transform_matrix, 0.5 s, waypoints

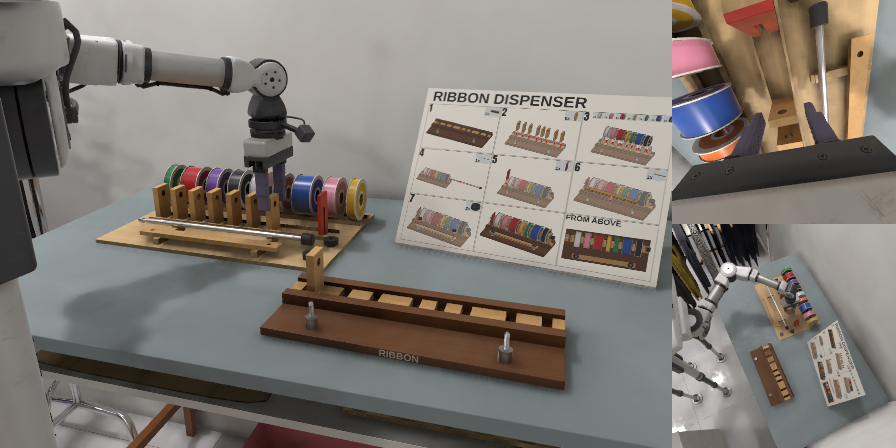R 787 94 71, 0 0 -100, -99 -14 0, 56. Base. Camera -62 -500 383, 83 45 -33, 47 -88 -2
matrix: 0.136 -0.991 0.000 0.787 -0.991 -0.136 -0.002 0.094 0.002 0.000 -1.000 0.071; gripper: 0.056
base: 0.000 0.000 0.000

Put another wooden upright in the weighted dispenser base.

matrix: 0.137 -0.991 0.001 0.787 -0.991 -0.137 -0.002 0.094 0.002 -0.001 -1.000 0.054; gripper: 0.029
